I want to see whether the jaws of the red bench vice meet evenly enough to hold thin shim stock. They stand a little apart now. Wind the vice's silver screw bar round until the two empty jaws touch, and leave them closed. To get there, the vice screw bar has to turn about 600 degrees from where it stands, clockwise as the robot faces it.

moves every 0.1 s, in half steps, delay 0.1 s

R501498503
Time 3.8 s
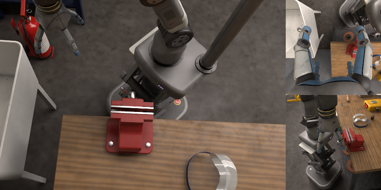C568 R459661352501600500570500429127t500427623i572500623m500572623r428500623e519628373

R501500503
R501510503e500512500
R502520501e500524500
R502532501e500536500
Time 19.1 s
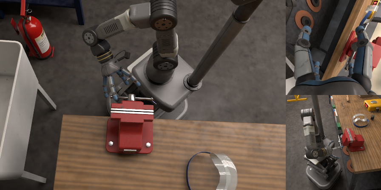C568 R505737343548553430473433431127t500427623i572500623m500577621r428500623e534670383

R471466580504500497500
R469470581m500501500
R474478561m500512497
R486488535m500514496
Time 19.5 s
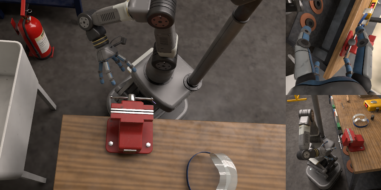C568 R499731357548555431472435429118t500427623i572500623m500558627r428500623e532670386

R494494515
hold
Rm500502499
hold
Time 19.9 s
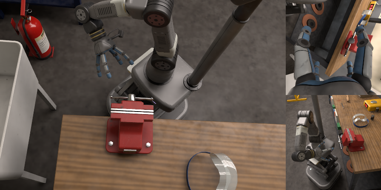C568 R497730361548554431472436429127t500427623i572500623m500571624r428500623e531671387

hold
hold
R500498500
hold
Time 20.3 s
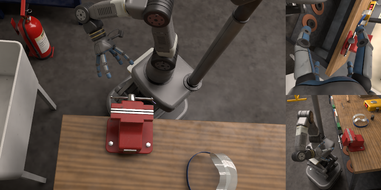C568 R497730361548554431472436429127t500427623i572500623m500572623r428500623e531671387

hold
hold
hold
hold
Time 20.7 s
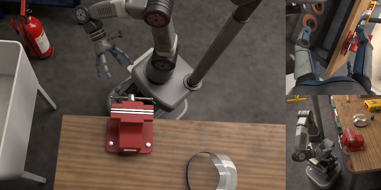C568 R497730361548554431472436429127t500427623i572500623m500572623r428500623e531671387

done
